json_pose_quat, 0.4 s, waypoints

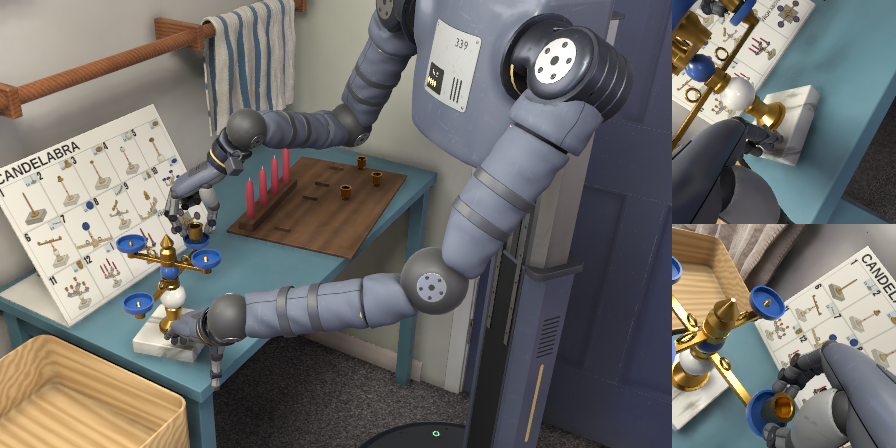R 477 -269 183, 0 -1 -100, 94 -33 0, 30, tips 14 23 124, 24 68 125, 6 69 125, -10 43 56, -22 42 50. L 526 -66 36, 12 -14 -98, -13 98 -16, 96, tips 15 12 123, 21 -106 124, 4 -106 125, -13 -107 122, -28 -104 102. Base. Camera 735 935 882, -36 -79 -49, -91 40 3
{"right": {"position": [0.477, -0.269, 0.183], "rotation": [0.001, 0.817, 0.577, -0.004], "gripper": 0.030, "thumb": [0.014, 0.023, 0.124], "index": [0.024, 0.068, 0.125], "middle": [0.006, 0.069, 0.125], "ring": [-0.010, 0.043, 0.056], "little": [-0.022, 0.042, 0.050]}, "left": {"position": [0.526, -0.066, 0.036], "rotation": [0.054, -0.068, 0.993, -0.076], "gripper": 0.096, "thumb": [0.015, 0.012, 0.123], "index": [0.021, -0.106, 0.124], "middle": [0.004, -0.106, 0.125], "ring": [-0.013, -0.107, 0.122], "little": [-0.028, -0.104, 0.102]}, "base": [0.000, 0.000, 0.000]}

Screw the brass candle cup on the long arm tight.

{"right": {"position": [0.476, -0.269, 0.184], "rotation": [0.000, 0.485, 0.874, -0.001], "gripper": 0.032, "index": [0.024, 0.069, 0.125], "middle": [0.006, 0.070, 0.125], "ring": [-0.010, 0.041, 0.062], "little": [-0.021, 0.039, 0.056]}, "left": {"position": [0.526, -0.067, 0.036], "rotation": [0.053, -0.074, 0.993, -0.074], "index": [0.021, -0.105, 0.124], "middle": [0.004, -0.106, 0.126]}}
